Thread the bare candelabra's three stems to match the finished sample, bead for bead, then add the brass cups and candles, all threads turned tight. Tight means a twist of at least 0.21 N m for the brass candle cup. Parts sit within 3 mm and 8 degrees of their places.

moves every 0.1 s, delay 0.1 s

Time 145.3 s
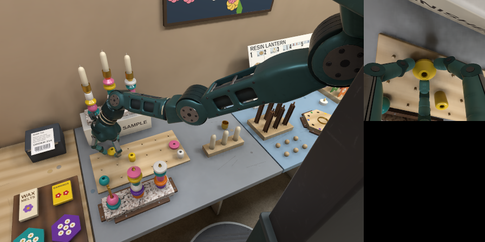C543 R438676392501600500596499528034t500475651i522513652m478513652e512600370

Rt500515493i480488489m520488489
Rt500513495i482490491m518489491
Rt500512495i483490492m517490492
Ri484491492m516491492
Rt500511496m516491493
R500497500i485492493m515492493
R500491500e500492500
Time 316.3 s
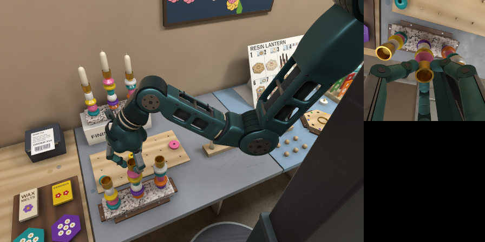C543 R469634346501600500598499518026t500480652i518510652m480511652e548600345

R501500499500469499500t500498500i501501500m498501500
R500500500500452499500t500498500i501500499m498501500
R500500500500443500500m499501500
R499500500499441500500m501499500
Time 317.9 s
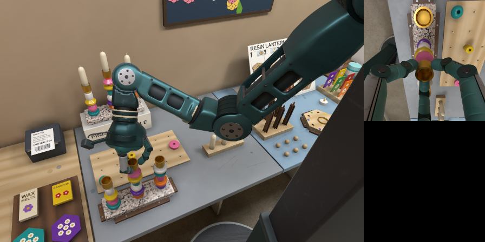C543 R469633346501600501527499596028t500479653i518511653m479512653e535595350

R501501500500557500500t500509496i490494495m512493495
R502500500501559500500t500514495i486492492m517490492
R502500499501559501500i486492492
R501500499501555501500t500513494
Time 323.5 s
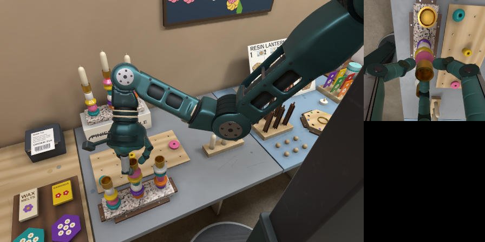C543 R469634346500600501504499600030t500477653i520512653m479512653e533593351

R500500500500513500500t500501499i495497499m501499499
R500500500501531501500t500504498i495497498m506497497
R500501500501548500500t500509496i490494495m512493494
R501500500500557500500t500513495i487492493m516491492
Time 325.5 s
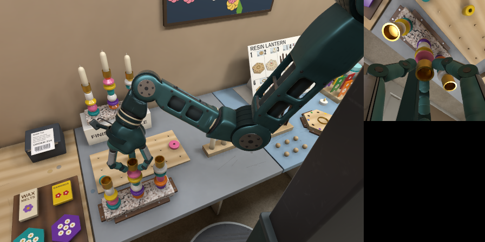C543 R470634346500600502562499579032t500476653i520512653m478512653e540597349

R499499500499445499500i501501500
R500499500499465500500
R500500500500487500500
hold
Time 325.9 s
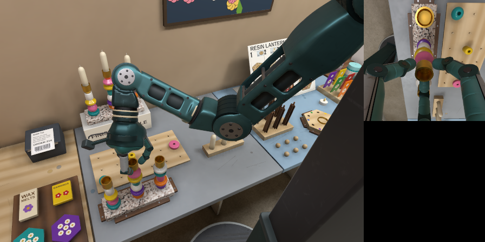C543 R469634346500600501503499600033t500475653i521512653m478513653e533593351

hold
R500499500500502500500t500503500i496498500m503498500
R500500500500503500500t500505500i494497500m505497500
R500500500500507500500t500505500
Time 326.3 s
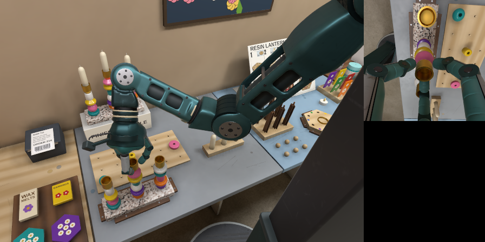C543 R469633346500600501504499600030t500477653i520512653m479512653e533593351

R500500500500513500500i494497499m501499499
R500501500500531500500t500504498i494496497m507496497
R501501500500548500500t500509495i488493493m513492493
R501500500500557500500t500512495i486492492m516490492
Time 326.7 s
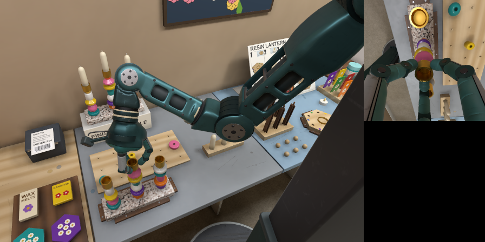C543 R469634346501600501545499589025t500479653i517510653m481511653e538596349

R501500500500559500500t500512494i485491491m517490491
R501500499500559500500t500512495
R501500499500555501500
R500499499501535501500
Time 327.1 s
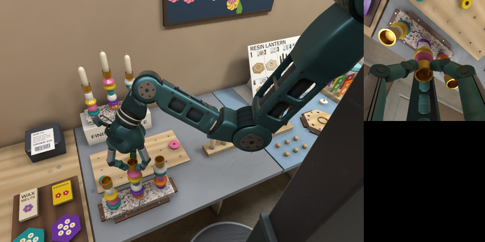C543 R469634346502600500594498535024t500480652i517510652m481511652e547600345

R500499499501514501500
hold
hold
R500499499500498500500t500509496i489494494m512493494
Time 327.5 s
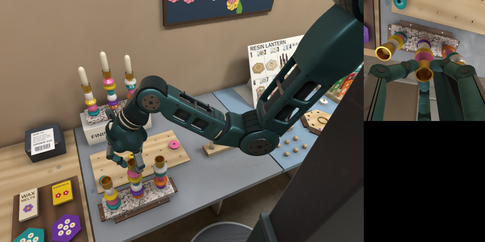C543 R469634346501600500599499514024t500480652i517510652m481511652e548600345

R500499499500496500500t500503499i496498498m504497498
R500499499500493500500t500499500i501500500m499500500
R500500499500487500500t500499500m499501500
R500500499500470500500t500498500i501501500m498501500
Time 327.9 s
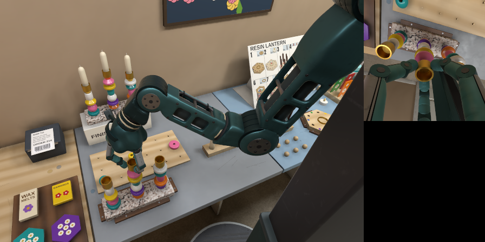C543 R469634346501600500598499522027t500478652i519511653m480511653e547600345

R500500500500452499500t500498500m498501500
R500500501500443500500t500498500i501500499
R499500501500441500500
R499500500500441500500
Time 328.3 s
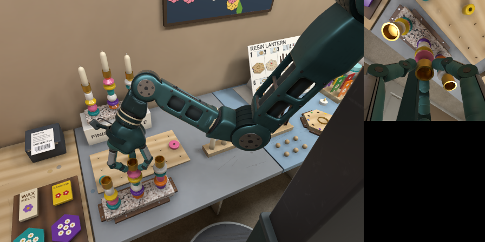C543 R470634346500600501562499579031t500476653i520512653m479512653e540597349

R499499500499445500500i501501500
R500500500499465500500
R500500500500487499500
R501500500500498499500
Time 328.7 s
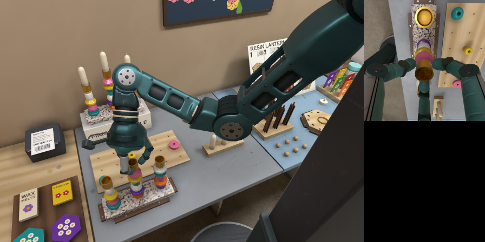C543 R469634346499600501503499600032t500476653i521512652m478512653e533593351

hold
Rt500503500i498499500m503498500
R499500500500502500500t500505500i496498500m505497500
R499500500500504500500t500505500
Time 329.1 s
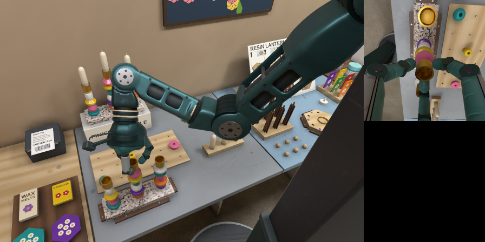C543 R469634346500600501503499600030t500477653i520512652m479512653e532593351

R500500500500507500500t500501500i496498500m501499500
R500500500500513500500t500503499i497498499m505497498
R500501500500531500500t500508497i492495496m510494495
R500501500501548500500t500510495i489494494m513492493
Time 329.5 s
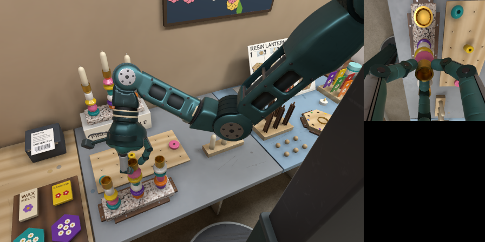C543 R469633346500600501519499598027t500479653i518511653m481511653e536595350

R501500500501557500500m513492493
R501500500500558501500t500511495i488493494m514491493
R501500500500559501500t500512495i487492493m515491492
R500500500500555501500i486492493m516491492
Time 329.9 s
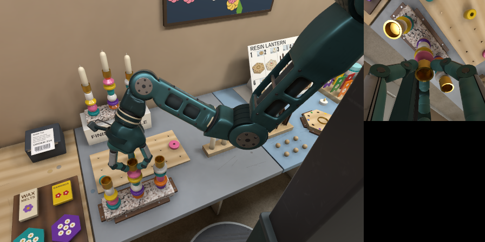C543 R469634346501600500584499554025t500480652i517510652m482511652e546599346

R500499499500535501500
R500499499
R500499499500502500500
hold
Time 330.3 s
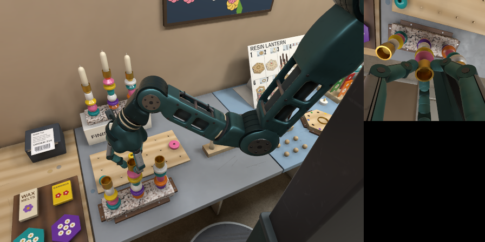C543 R469634346501600500599499515024t500480652i517510652m482511652e548600345

Rt500508497i490494496m511493495
Rt500506498i493496497m509495497
R500499499501498500500t500502499i497498499m503498499
R500500500500497500500t500500499i500500499m500500499
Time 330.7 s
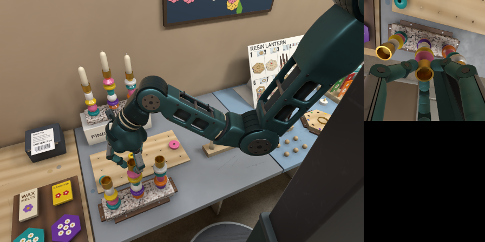C543 R469634346501600500599499516026t500479653i518510652m481511653e548600345

R500500500500493500500t500499500i501500500m499501500
R500500500500487500500t500498500i501501500m499501500
R500500500500470499500t500498500i501501500m498501500
R500500500500452499500
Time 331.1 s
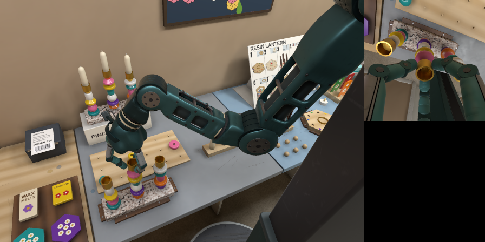C543 R470634346501600500593499538030t500477652i520512653m480512653e546599346

R500500500500443500500
R500500501499441500500
R499500501499441500500
R499500500499445500500
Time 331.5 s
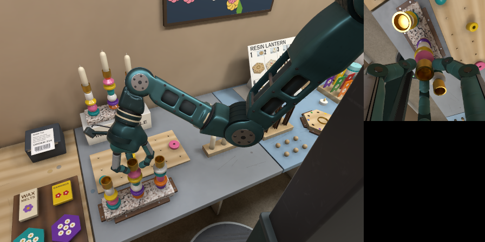C543 R469634346500600501533499594032t500476652i520512652m478512653e537596350

R500500499500465500500t500499500i501500500
R500499500500487500500
hold
hold
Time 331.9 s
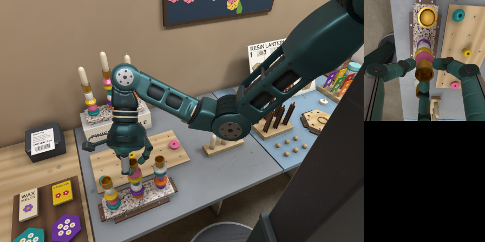C543 R469634346500600501503499600033t500475652i521512653m478512653e533593351

hold
hold
R500501500500501500500t500505500i496497500m505497500
R500500500500503500500
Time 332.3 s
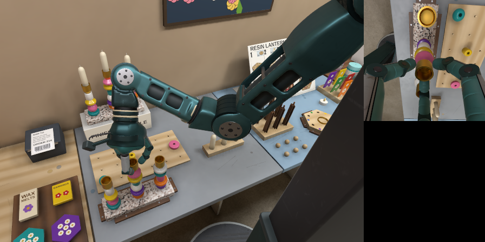C543 R469634346500600501503499600031t500476652i521512653m479512653e533593351

R500500500500507500500i495497500m505497500
R500500500500514500500t500501500i499499500m503499499
R500500500500531500500t500505498i493496497m508495496
R500501500500548500500t500510495i488493493m514492492
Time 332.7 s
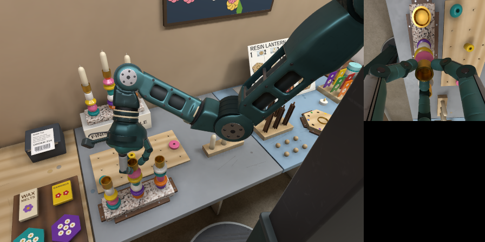C543 R469634346500600501527499596027t500478653i518511653m481511653e536595350

R500500500500557500500t500513494i484491491m517490491
R500500500500558500500
R500500499500559500500i486492493
R500499499500555501500
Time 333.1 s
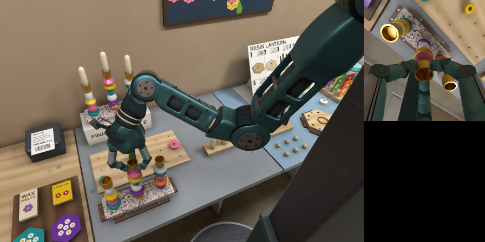C543 R469634346502600500594499535024t500480652i517510652m482510653e546599346

R500499499500535501500
hold
R499499499501502500500
hold
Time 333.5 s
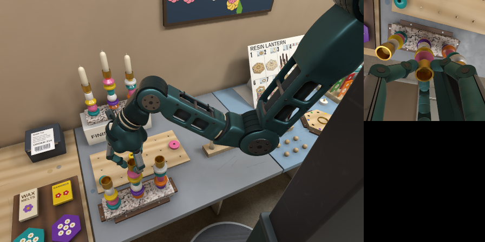C543 R469634346501600500599499514024t500480652i517510652m482511653e548600345

hold
R500499499500498500500t500508496i489494494m512493494
R500499499500496500500t500503499i496498498m504497498
R499499499500493500500t500499500i501500500m499500500
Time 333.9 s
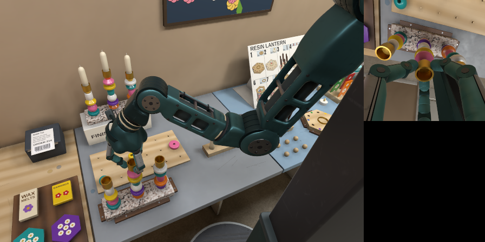C543 R469634346501600500598499518026t500479652i518511652m481511653e548600345

R499499500500487500500t500499500m499501500
R500500500500469499500t500498500i501501500m499501500
R501501500500451499500t500497500i501501500m498501500
R500500500499443500500
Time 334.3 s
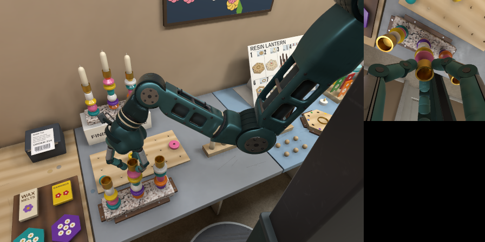C543 R470634345501600501577498564031t500476652i520512653m479512653e545599347

R499500500499441500500t500499500
R499500501500441500500
R500500500500445499500i501501500
R500499499499465499500
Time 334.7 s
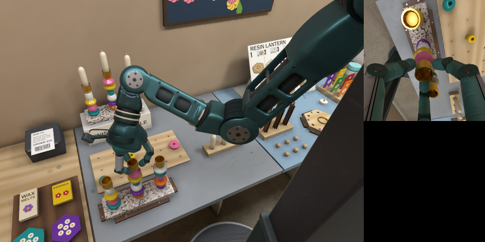C543 R469634346500600502515498599032t500476652i521512653m478513653e534594350

R500499499499486500500m500500499
hold
hold
hold
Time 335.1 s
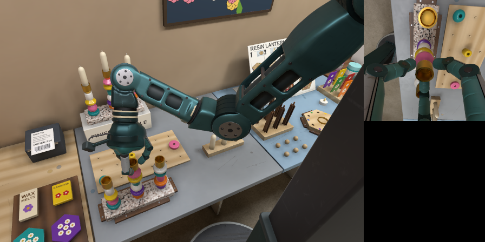C543 R469634345500600501502499600033t500476652i522512653m478512652e533593351

Rt500499500
R499500500500501499500t500505500i495497499m504498500
R500500500500503499500
R500500500500506500500
